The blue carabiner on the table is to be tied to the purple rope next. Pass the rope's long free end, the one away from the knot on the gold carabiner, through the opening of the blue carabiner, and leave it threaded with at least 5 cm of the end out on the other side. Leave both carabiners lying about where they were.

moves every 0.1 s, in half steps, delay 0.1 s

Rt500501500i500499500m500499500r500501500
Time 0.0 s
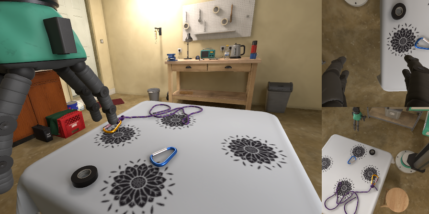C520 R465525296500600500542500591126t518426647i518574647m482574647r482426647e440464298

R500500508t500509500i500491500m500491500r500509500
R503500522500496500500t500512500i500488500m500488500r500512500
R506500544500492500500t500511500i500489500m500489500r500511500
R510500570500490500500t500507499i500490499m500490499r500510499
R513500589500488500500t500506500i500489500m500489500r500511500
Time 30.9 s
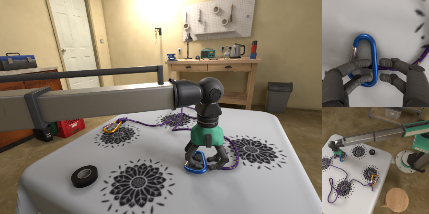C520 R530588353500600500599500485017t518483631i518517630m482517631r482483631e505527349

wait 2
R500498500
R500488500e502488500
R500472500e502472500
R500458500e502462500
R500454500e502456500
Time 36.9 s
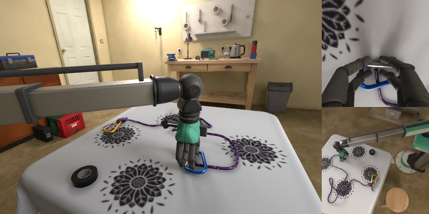C520 R517586357500600500539500592018t518483647i518517646m482517646r482483646e493525352

Rt500502500r500501500
Rt500506500i500496500m500496500r500505500
hold
Rt500506500i500496500m500495500r500505500
Rt500506500i500496500m500495500r500505500
Rt500506500i500496500m500495500r500505500
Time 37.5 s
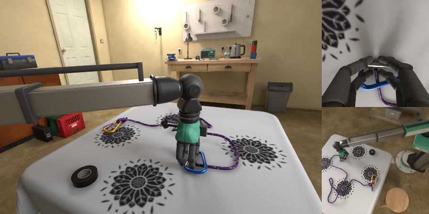C520 R517586357500600500539500592007t518490647i518513646m482513647r482488647e493525352

Rt500506500i500496500m500495500r500505500
Rt500506499i500495500m500494499r500506499
Rt500505500i500495500m500493499r500507499
Ri500495500m500497499r500502499
Ri500493499
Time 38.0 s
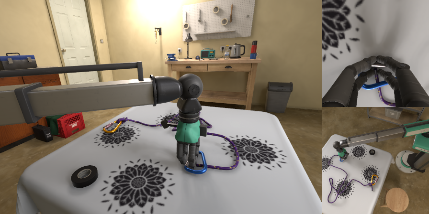C520 R517586357500600500539500592000t518496648i518509648m482512648r482490648e493525352

Ri500492499
Ri500492499r500503499
Rt500506497i500493497m500493497r500507497
R500500500t500510495i500489494m500488495r500512495
R500496500t500513494i500484492m500484493r500517493
R500494500t500513494i500483492m500484493r500517493
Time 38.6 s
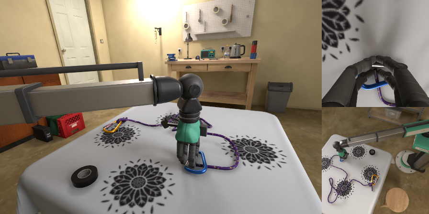C520 R517586357500600501539500592000t518497648i518508648m482510647r482490647e493524352

Rm500484493r500516493
hold
hold
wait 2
R494500500500502500500
R484500505500506500500
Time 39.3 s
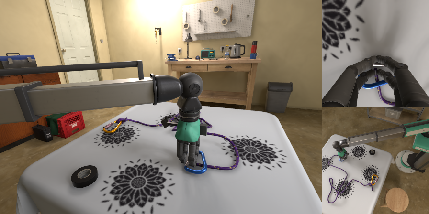C520 R517585357500600500540500592000t518498648i518508648m482510647r482491647e493524352

R472500510500510500500
R461500512500516500500
R453500515500520500500
R449500517500520500500
R449500517500520500500
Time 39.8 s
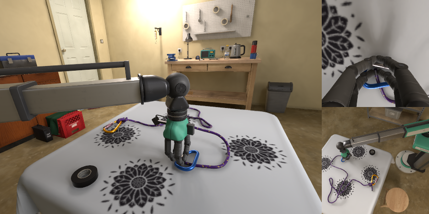C520 R506585361500600500553500585000t518498648i518508648m482511647r482491647e482524355

R449500517500522500500
R453500517500520500500
R459500514500518500500
R470500510500514500500
R480500507500508500500
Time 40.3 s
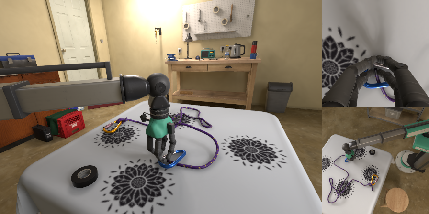C520 R494585364501600500567500574000t518498648i518508648m482511647r482491647e470524358

hold
R498500500
hold
hold
hold
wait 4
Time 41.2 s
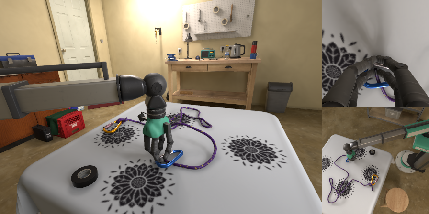C520 R493585365500600500568500573000t518498648i518508648m482511647r482491647e469524358

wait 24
R500492500e502492502
R500478500e502478502
R500466500e502466502
R500464500e502464502
R500474500e502474500
R500488500
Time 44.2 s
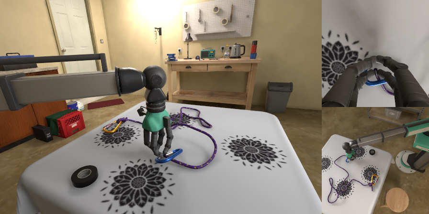C520 R493578365500600500568500573000t518498648i518508648m482511647r482491647e469516358

hold
hold
hold
R494500504
R488500509
